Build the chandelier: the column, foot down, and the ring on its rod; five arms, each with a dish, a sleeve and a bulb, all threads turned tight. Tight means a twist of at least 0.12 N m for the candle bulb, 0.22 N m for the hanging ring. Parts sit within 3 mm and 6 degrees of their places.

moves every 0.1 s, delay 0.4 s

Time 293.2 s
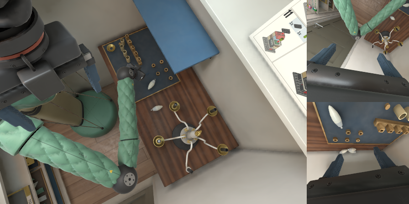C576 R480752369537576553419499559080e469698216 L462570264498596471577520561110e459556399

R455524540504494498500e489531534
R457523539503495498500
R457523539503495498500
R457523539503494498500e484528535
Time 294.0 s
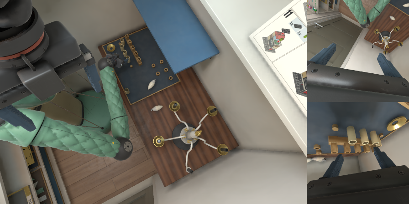C576 R445772401532569565410499545080e458728247 L462570264498596471577520561110e459556399

R471517529501497499500
R481512520
R490506510
R497501502
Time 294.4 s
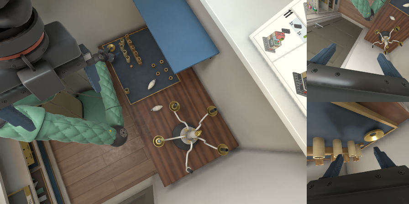C576 R425784421529565570408500538080e448739264 L462570264498596471577520561110e459556398

R499499500
R499499500
hold
hold
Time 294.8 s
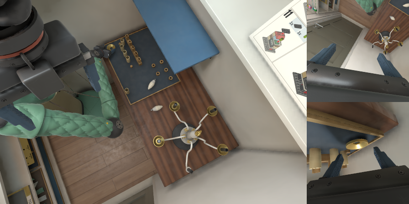C576 R420788426528565571407500537080e445742269 L462570264498596471577520561110e459556398

R499500500
R499500499
R499500499
hold
hold
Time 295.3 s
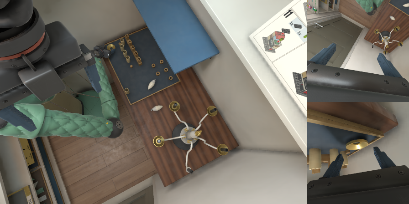C576 R420788426528565571407500537080e445742269 L462570264498596471577520561110e459556398

hold
R501507507
R503514513e500500511
R504516514e500500512
R505515513e499500511
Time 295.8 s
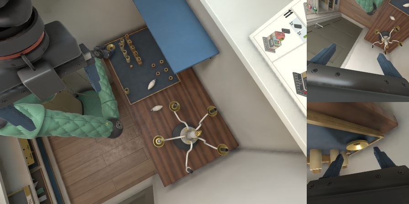C576 R420788426528565571407500537080e444742269 L462570264498596471577520561110e459556398

R502509508e500500506
Re502499502
hold
R499498499500500500479
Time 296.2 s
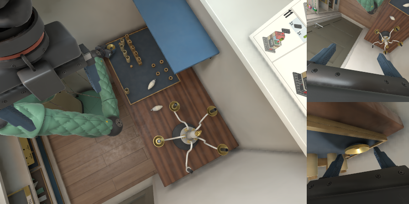C576 R423795431528565571407500537080e443743274 L462570264498596471577520561110e459556398

hold
hold
hold
hold
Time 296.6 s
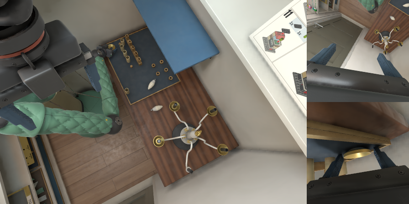C576 R423796432528565571407500537080e443743274 L462570264498596471577520561110e459556398

hold
hold
hold
R500490498500500499505
R503482493500501500500
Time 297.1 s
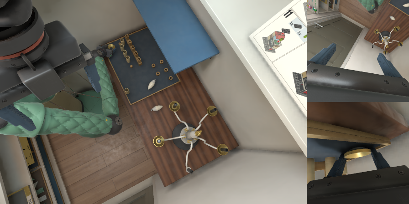C576 R423796432528565571407500537065e443743274 L462570264498596471577520561110e459556398

R510481480499504502500e513490482
R516483465497507504500e513489470
R522483454496510505500e510490460
R527483448496512506500e509489455
R529483446496513506500e508487454
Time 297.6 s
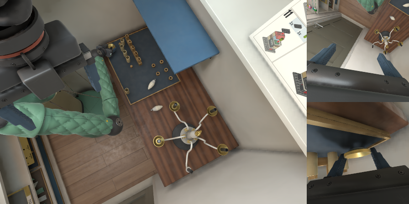C576 R425790427529565570408499539065e445741270 L462570264498596471577520561110e459556398

R530483449496513506500e506486457
R530484450495514506500e504486458
R532484449495515506500e504485459
R533484449495516505500e503484460
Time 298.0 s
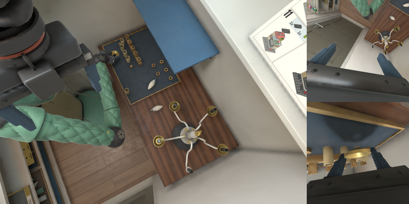C576 R438782402534573559418493556065e449737251 L463570264498596471577520561110e459556398

R535484449495516505500e502483461
R534484451496516504500e501483464
R535484452496517504500e501483467
R536483451496518504500e500482468
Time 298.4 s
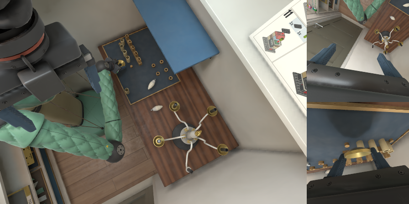C576 R451776382539579547431491572065e449731233 L462570264498596471577520561110e459556399

R536484452496518503500e500482470
R536484452496519502500e499482472
R536483451496519502500e499482473
R536483452496519501500e499483475
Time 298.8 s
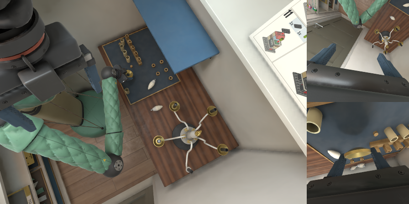C576 R466769360543584532452491587065e449724218 L463570264498596471577520561110e459556399

R537483451496519500500e498483476
R536482451496519500500e498482477
R535482451496519499500e498482479
R534483452496519498500e498484480
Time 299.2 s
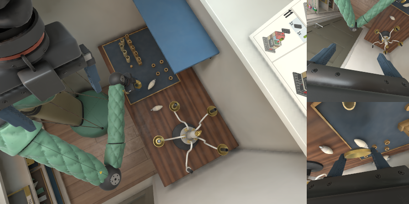C576 R483762338547587514479495598065e448716205 L462570264498596471577520561110e459556399

R535483451497519498500e497484481
R534483450497519497500e496484481
R532483450496518496500e497484483
R533482448496518496500e497484483
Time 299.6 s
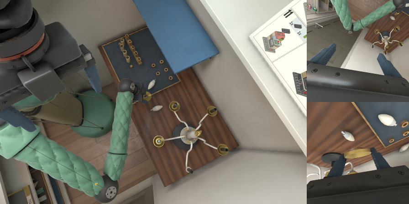C576 R501754312549587493512501599065e447709195 L462570264498596471577520561110e459556399

R533482448497517496500e496485484
R532483448497516495500e495485485
R530484448496516494500e495486485
R528484448497515494500e496486487
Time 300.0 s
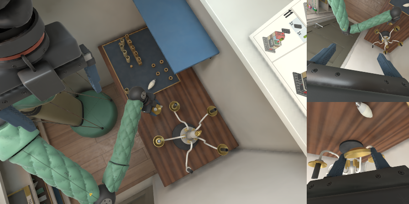C576 R516747289549584476539504592065e444701187 L463570264498596471577520561110e459556399

R528484447497515494500e495487487
R528484446497514494500e495487488
R526486447497513494500e495488489
R525486446496512493500e495488489
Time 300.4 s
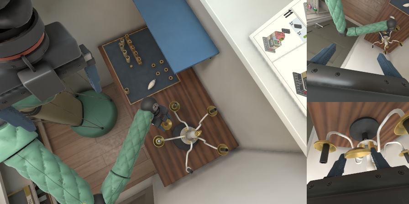C576 R530741265548578460560504580065e442695179 L463570264498596471577520561110e459556399

R524487446496511493500e495489490
R523489446497510494500e495490491
R523491445497509495500e495491492
R522494447497506496500e496492493
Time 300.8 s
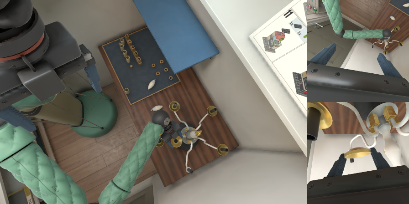C576 R542735241546571447575501566065e438688173 L463570264498596471577520561110e459556400

R520498454498503498500e497494495
R517503468e501498500
R513506482
R506504494
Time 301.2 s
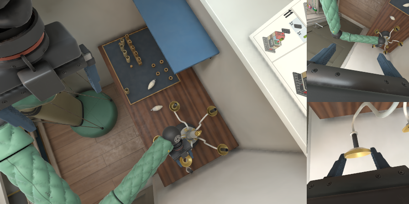C576 R551733219544567440582499557065e435683167 L462570264498596471577520561110e459556400

R501500500
hold
hold
hold
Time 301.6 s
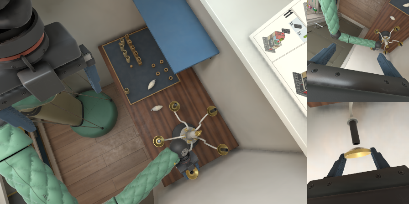C576 R558735209543566439582499557065e434682166 L463570264498596471577520561110e459556400

hold
R498498502
R499497503
R499497502
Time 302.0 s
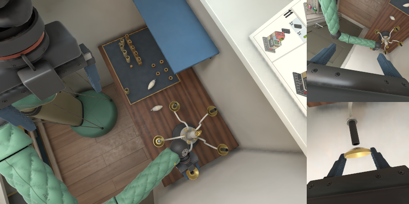C576 R557735209543566439582498557065e434682166 L462570264498596471577520561110e459556400

hold
hold
hold
R499504501
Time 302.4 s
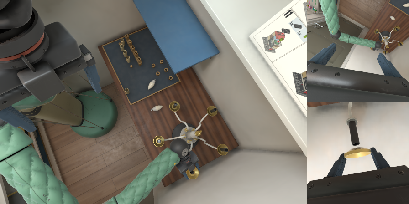C576 R558735209543566439582499557065e434682167 L463570264498596471577520561110e459556400

R499511501499500500500
R499513501
R499511501
R499505501
hold
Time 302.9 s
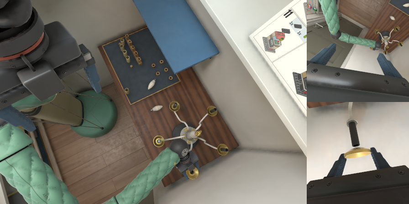C576 R558739209543566438582499557065e434683167 L462570264498596471577520561110e459556400

hold
hold
hold
R499506501
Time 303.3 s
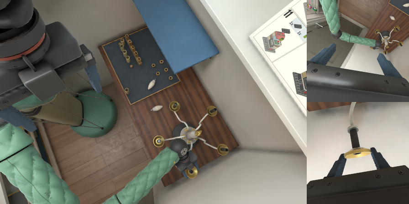C576 R558742209543566438582499557065e434684168 L462570264498596471577520561110e459556400

R499514501
R499520501
R499522501e505510509
R498519502
R499513502500500499515
R498507501
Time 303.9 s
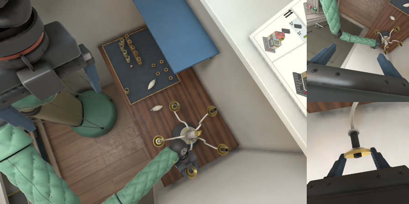C576 R558748209543566438582499557065e434687169 L463570264498596471577520561110e459556400

hold
hold
hold
R499498501
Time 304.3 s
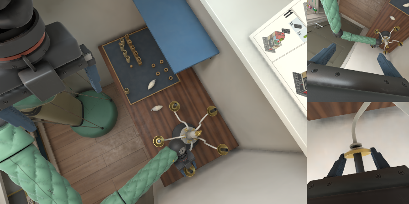C576 R558755210544565438582499557075e434689171 L463570264498596471577520561110e459556400

hold
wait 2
R496488505
R491478511500499501500
R482473522498496504500
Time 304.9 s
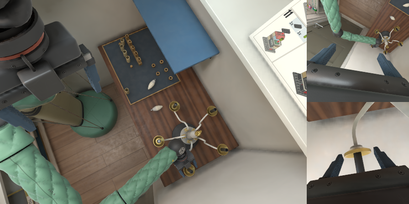C576 R558755210544565438582499557080e434689171 L463570264498596471577520561110e459556400

R474473533496492507500e506494501
R469476543496488512500e508493502
R466480548497483517495e509494503
R466485550499480519500e508496503
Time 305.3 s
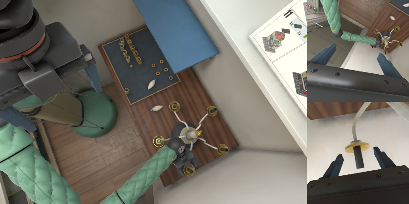C576 R554748214543566439581502559080e434687169 L463570264498596471577520561110e459556400

R465489551500478521492e509497505
R464492553501475521500e509498506
R463495555503472521494e509498506
R463499555504470521500e510499507
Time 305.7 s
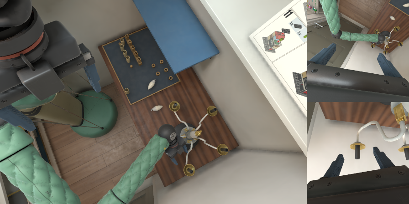C576 R538739237541575448558523579069e436684168 L462570264498596471577520561110e459556400

R463502555504468519495
R463506556505466518500
R463509555506466516494
R462513553507465514500
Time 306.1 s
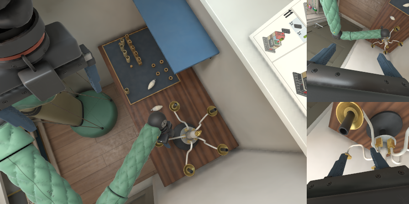C576 R525738257535587465518531594063e439682170 L462570264498596471577520561110e459556400

R460517553509463512495e504508508
R460519552510463510500e503509507
R460521548510464508496e502512508
R459524547511465506500e500515508
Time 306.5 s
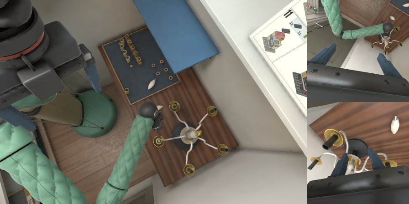C576 R509742280525596488462521590052e441685173 L462570264498596471577520561110e459556400

R459525547512466503500e498518509
R460526544513468501500e497518509
R459528543513469500500e497519510
R460528540513473499500e497520511
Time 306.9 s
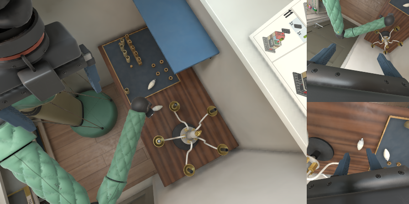C576 R492752302513598514419502558043e442689177 L462570264498596471577520561110e459556400

R459530540513474498500
R462529536512478497500
R465527533511482497500
R474524525507488497500
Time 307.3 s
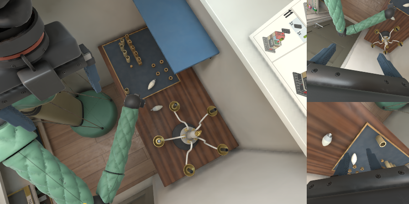C576 R472766322499593538401495510043e441698181 L462570264498596471577520561110e459556400

R483517517503494498500
R491509509
R497502503
hold
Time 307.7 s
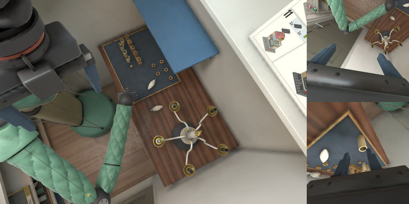C576 R460778335493587549401500486043e439708187 L462570264498596471577520561110e459556399

hold
hold
hold
hold
hold
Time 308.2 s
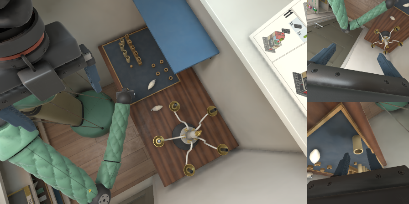C576 R458779336493587549401500485043e439710188 L462570264498596471577520561110e459556399

R498507505
R498515509
R497520512
R496523514
R497522513
R497517510
R498508506
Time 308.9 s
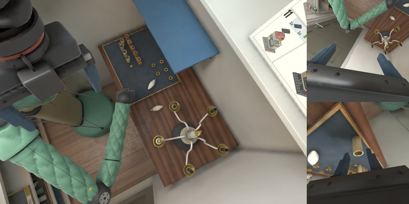C576 R458784339493587549401500485043e439713192 L462570264498596471577520561110e459556399

hold
hold
R499499500500500500480
hold
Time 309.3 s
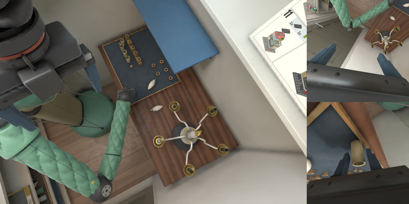C576 R457793344493587549401500485043e438718197 L463570264498596471577520561110e459556399

hold
hold
hold
hold
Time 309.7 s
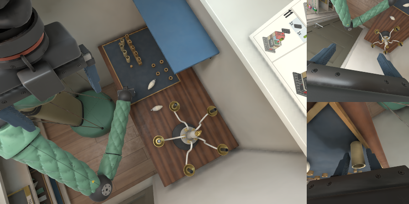C576 R457793343493587549401500485028e438718196 L462570264498596471577520561110e459556399

R499489501
R501479500
R511472495
R522469491e515477491
R533466486
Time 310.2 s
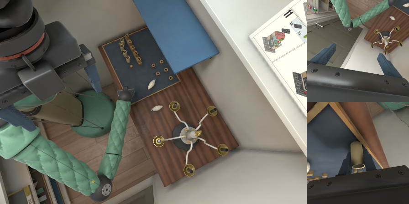C576 R457791344493587549401500485028e438718196 L463570264498596471577520561110e459556399

R538466484500499500500
R541464481499498500500
R539466482
R540467481500499500500
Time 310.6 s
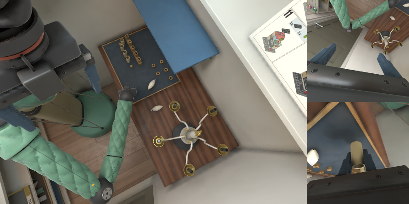C576 R465780340493587549401500485028e443709192 L462570264498596471577520561110e459556399

R541466480500498500500
R540467480
R541466481499499499500
R541466482499498499500
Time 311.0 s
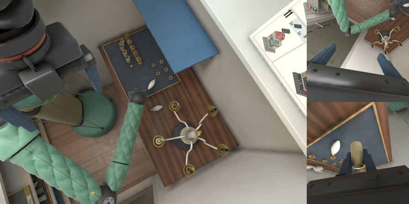C576 R486764330492587549401500483028e448697187 L463570264498596471577520561110e459556399

R541467482e512480501
R543467483499499500500
R542467485
R543468486499499499500
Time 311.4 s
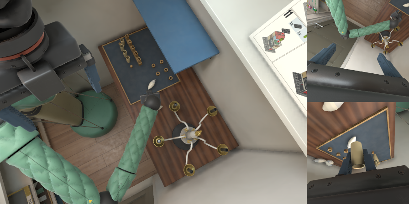C576 R504749322491587548402500480028e452688184 L462570264498596471577520561110e459556399

R541472487
R535479489500499500500
R526487491500499500500
R517495493
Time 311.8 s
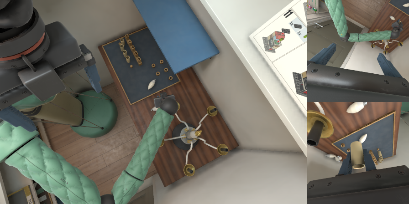C576 R521737315490588547402500479028e457680185 L463570264498596471577520561110e459556400

R508501495e504499504
R502502497
hold
hold
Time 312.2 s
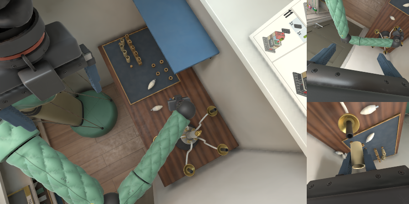C576 R536730309489588547403500477028e460677187 L463570264498596471577520561110e459556399

hold
hold
hold
R498498502
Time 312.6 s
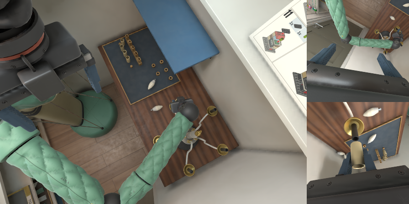C576 R537731308490588547403500477028e460676187 L462570264498596471577520561110e459556399

hold
hold
R499498501
hold
hold
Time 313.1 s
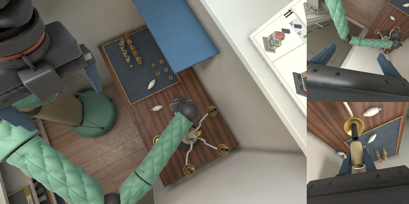C576 R537731308490588547403500477028e460676187 L463570264498596471577520561110e459556399

R499509501
R498519502
R498520502
R499515500
R499508500
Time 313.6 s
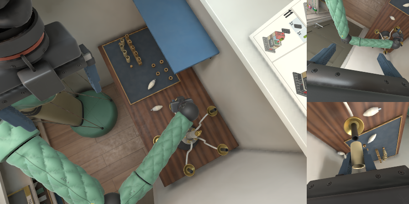C576 R537732308490588547403500477028e460677188 L462570264498596471577520561110e459556400

hold
hold
hold
hold
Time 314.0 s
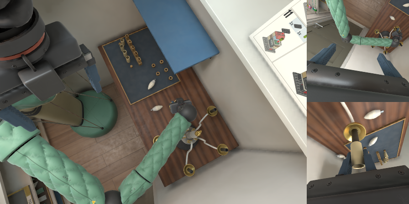C576 R537740309490588547403500477028e459680188 L463570264498596471577520561110e459556399

R499506501
R499514501
R499520500
R499521500
R498518501
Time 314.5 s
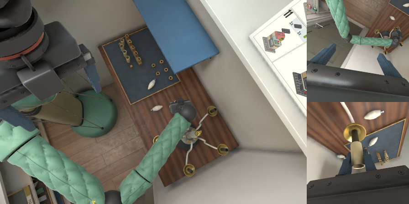C576 R537742309489588547403500477028e459681189 L462570264498596471577520561110e459556400

R498512501500500499515
R499505501
R499500501
R499498501
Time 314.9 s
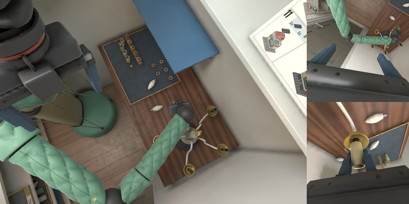C576 R537751308489588547403500477028e458685190 L463570264498596471577520561110e459556399

hold
hold
R499488503e506496505
R498477505e507491503
R496472506
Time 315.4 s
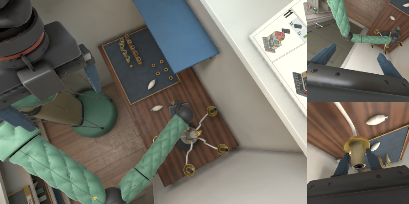C576 R537752308490588547403501477043e458686190 L462570264498596471577520561110e459556400

R493474508
R489484511
R481496517
R472506525500498500500
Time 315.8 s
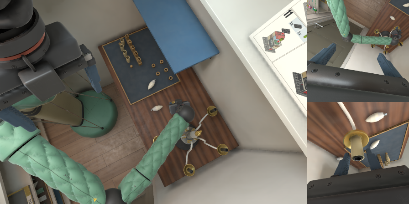C576 R537744310490588547403501477043e459682189 L463570264498596471577520561110e459556400

R464511532500497499500
R459515537500495499500e505514515
R459516538500494500500
R458518539500493500500
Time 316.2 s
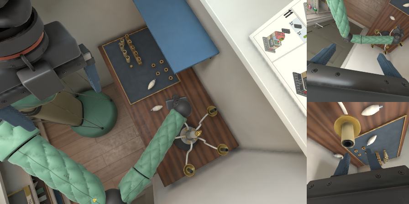C576 R529742317490588547403501476043e460683190 L462570264498596471577520561110e459556400

R459518539500492500500
R461517540500492500500
R462517541500492501500e510517530
R463517541500492501500
